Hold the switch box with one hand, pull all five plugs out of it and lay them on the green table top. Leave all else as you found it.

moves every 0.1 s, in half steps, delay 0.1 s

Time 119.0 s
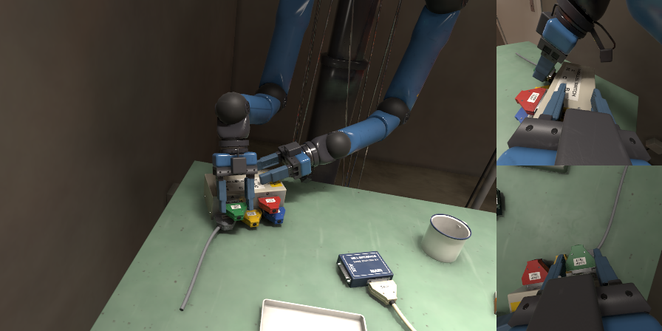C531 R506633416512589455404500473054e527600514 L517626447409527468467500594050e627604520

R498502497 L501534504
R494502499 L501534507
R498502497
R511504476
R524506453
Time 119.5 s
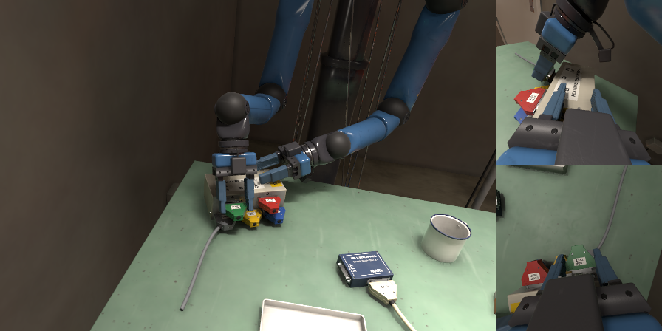C531 R506633416512588455404500474054e527600514 L517626447409527468467500594050e627604520

R540510438
R558516431
R568520431
R570522434
R573526437
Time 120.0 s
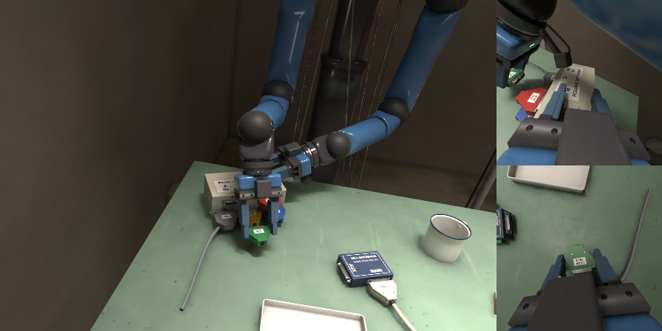C531 R521637399512589455404500473054e530595503 L517626447409527468467500594050e627604520

R571530441
R556532451
R540528461
R520522477 L501534504
R504516492499500498514
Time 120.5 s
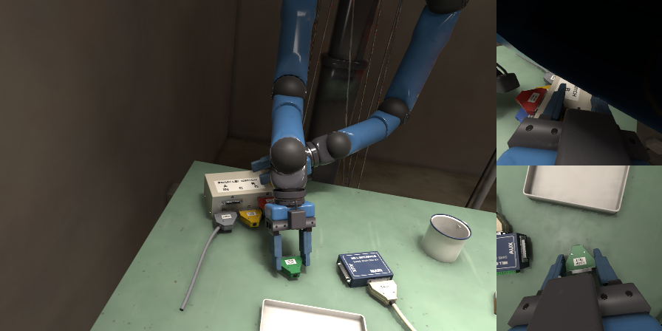C531 R537644386512589455404500473054e536586492 L517626447409527468467500594050e627604520

hold
hold
hold
hold
hold
hold
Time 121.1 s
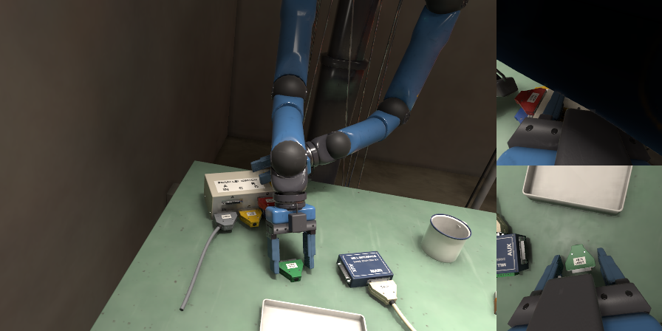C531 R537645385512588455404500473068e536586491 L517626447409527468467500594050e627604521

R498504497
R498506497
R496506495
hold
hold
hold
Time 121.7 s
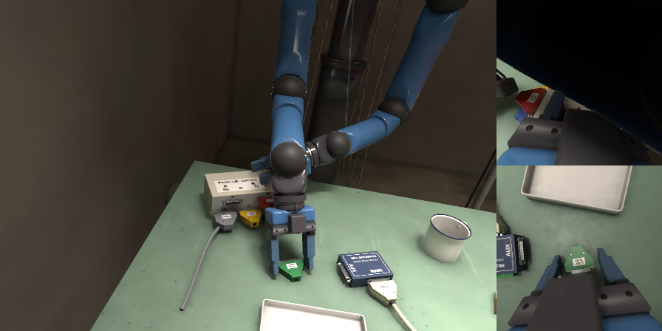C531 R537646385512588454404500474068e536586491 L517626447409527468467500594050e627604521

R498484501
R493466508503502500497 L502530503
R472468522513512500500 L502516503
R450480537523522500500 L498500501504500492500
R436484545527524499500 L488494494504494492500
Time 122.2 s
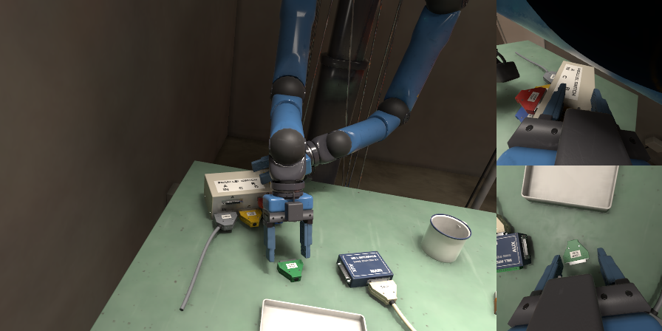C531 R533639389510591459402501480065e536587492 L517626447409529469467500595050e627605521

R424484549530526499500 L477492487503486490500
R420486553528526501500 L472494487504480489500
R419490556528526501500 L472498487505480491500
R422496556528526501500 L477502487502484493500
R424500555528526501500 L485508491502488496500
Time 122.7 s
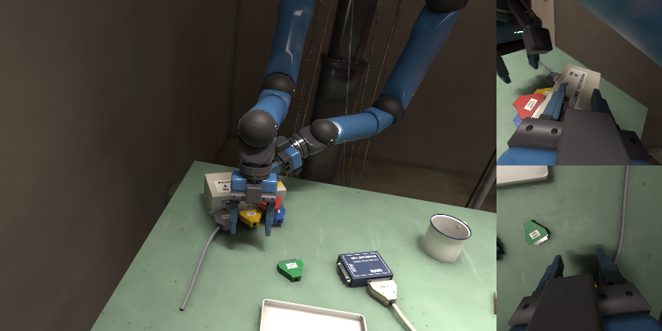C531 R514636402503598481400504503065e529585491 L511625444417537459455499589050e622603519

R432506553528526501500 L493516495
R447510549527524502500 L499522498500498497500
R470522536518514501500 L501528502
R492532519 L502538503
R500530510
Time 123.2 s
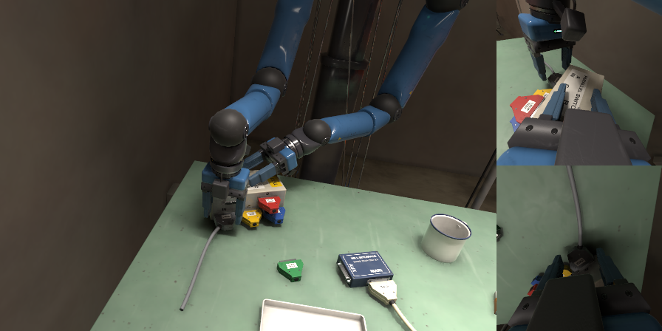C531 R499639416501600504403500524065e522581489 L509626442419536453450500587050e619601518

R501522504 L504540502
R499514498
hold
hold
R498502497500500500477
hold
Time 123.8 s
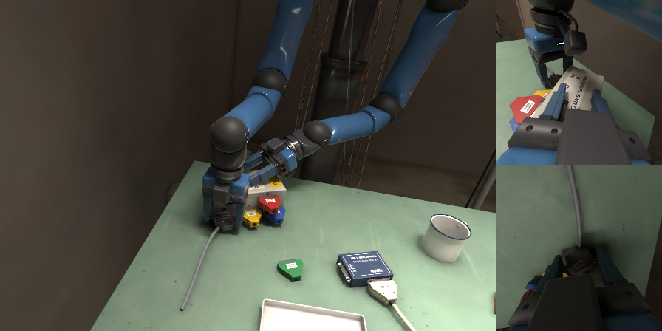C531 R499642417501600504403500524065e522583491 L509626442419535453450500587050e619601518

hold
hold
hold
hold
hold
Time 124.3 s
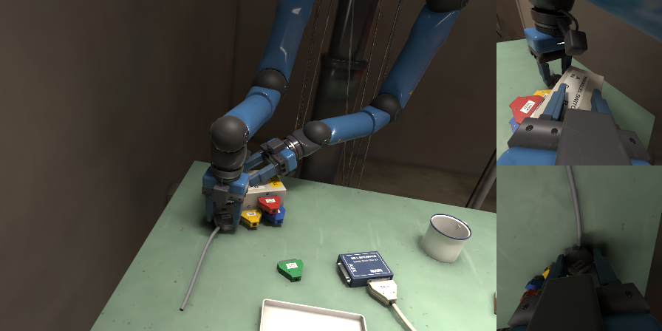C531 R499642417501600504403500524053e522583491 L509626442419535453450500587050e619601518

hold
R502504493500492500500
R505504491500484500500 L505542503
R507504489499480498500
R507504487500482497500 L504542502
R504504486500496497500
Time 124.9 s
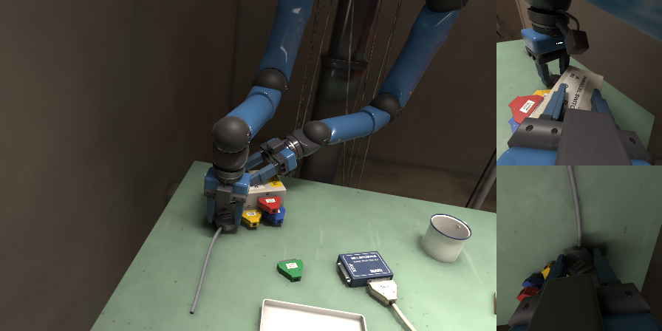C531 R500642417500600504401499514053e523583490 L509626443419535453450500587050e619601519

R499502483499512498500
R498502481496522498500
R499502476496520498500
R503502472493510501500
R505504473494502502500
